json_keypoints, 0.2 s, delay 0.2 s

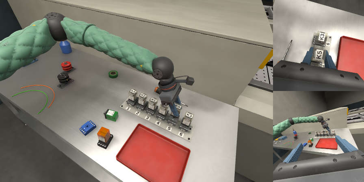R 591 -185 266, 38 92 -9, 92 -39 -2, 110. L 911 236 88, 36 -34 -87, -71 -71 -1, 34. Camera 630 -95 564, 20 70 -68, 97 -25 2
{"right": {"points": [544.9, -295.8, 276.1, 530.9, -160.3, 266.7, 650.8, -210.5, 264.6]}, "left": {"points": [868.2, 276.4, 192.3, 891.6, 216.7, 87.3, 930.1, 255.2, 88.1]}}

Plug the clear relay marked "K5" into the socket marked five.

{"right": {"points": [545.0, -295.8, 276.0, 531.0, -160.3, 266.6, 650.9, -210.5, 264.7]}, "left": {"points": [867.9, 276.1, 181.8, 894.8, 219.8, 76.9, 926.2, 251.4, 77.5]}}
